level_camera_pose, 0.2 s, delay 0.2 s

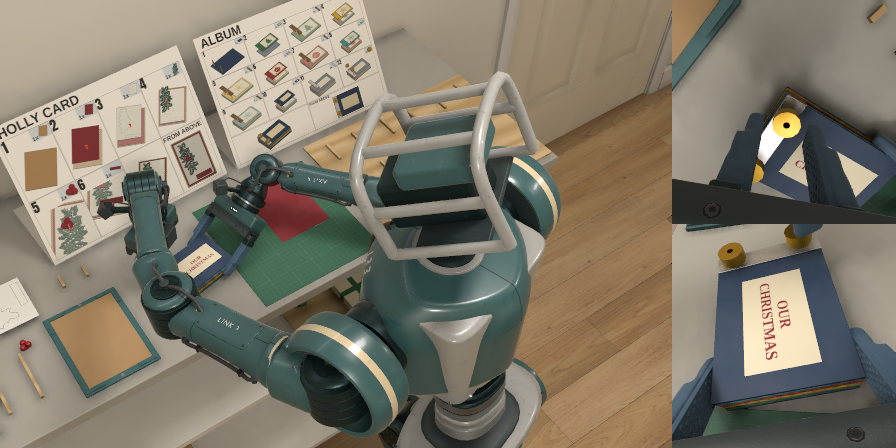R -240 1451 1184, -55 59 -59, -73 0 68, 95. L -333 1403 1128, 0 100 0, 41 0 91, 32. Base. Camera 2287, 1 75 66, 100 -1 0
R440863546445559441427500568095 L417851532500600500541500591032 B500500500

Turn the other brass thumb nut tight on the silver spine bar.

R440863546445559441427500568085 L417851532500600500457500590032
